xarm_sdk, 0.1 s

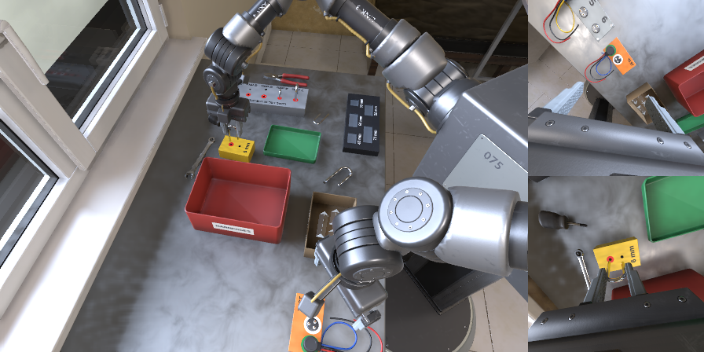R 436 -576 107, 0 0 -100, -73 69 0, 33. L 457 -18 258, 0 0 -100, 0 -100 0, 110. Camera 623 72 846, -22 -51 -83, -90 44 -4
right.set_servo_cartesian([436.4, -575.8, 107.5, -180.0, -0.1, -133.4])
right.set_gripper_position(255)
left.set_servo_cartesian([457.0, -17.6, 258.2, 180.0, 0.0, 0.0])
left.set_gripper_position(850)

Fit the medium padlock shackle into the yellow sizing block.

right.set_servo_cartesian([436.6, -575.9, 98.2, -179.9, -0.1, -133.4])
right.set_gripper_position(0)
left.set_servo_cartesian([457.0, -17.4, 258.2, 180.0, 0.0, 0.1])
